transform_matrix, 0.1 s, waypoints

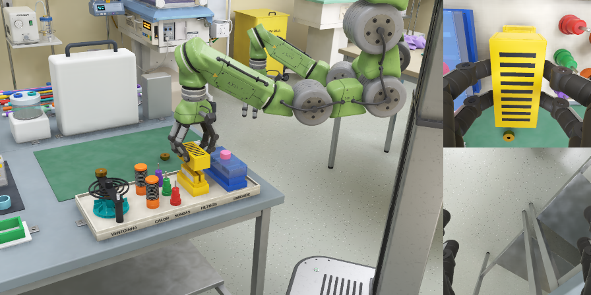R 445 -197 65, -1 0 -100, 1 100 0, 126, tips 18 -74 147, 18 74 147, -18 74 147, -18 -74 147. L 471 336 119, 0 1 -100, 65 76 0, 39, tips 19 27 146, 18 -28 146, -18 -28 146, -18 27 146. Base. Camera 66 1345 650, 28 -86 -43, -95 -32 3
right matrix: -1.000 0.009 -0.007 0.445 0.008 1.000 0.003 -0.197 0.007 0.002 -1.000 0.065; gripper: 0.126; thumb: 0.018 -0.074 0.147; index: 0.018 0.074 0.147; middle: -0.018 0.074 0.147; ring: -0.018 -0.074 0.147
left matrix: -0.764 0.646 -0.003 0.471 0.646 0.764 0.006 0.336 0.006 0.003 -1.000 0.119; gripper: 0.039; thumb: 0.019 0.027 0.146; index: 0.018 -0.028 0.146; middle: -0.018 -0.028 0.146; ring: -0.018 0.027 0.146
base: 0.000 0.000 0.000

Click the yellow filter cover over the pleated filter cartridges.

right matrix: -1.000 0.000 0.000 0.443 0.000 1.000 0.000 -0.195 0.000 0.000 -1.000 0.067
left matrix: -0.757 0.653 -0.004 0.468 0.653 0.757 0.003 0.337 0.005 0.000 -1.000 0.120; gripper: 0.024; thumb: 0.019 -0.006 0.129; index: 0.018 0.019 0.120; middle: -0.018 0.020 0.119; ring: -0.018 -0.021 0.118
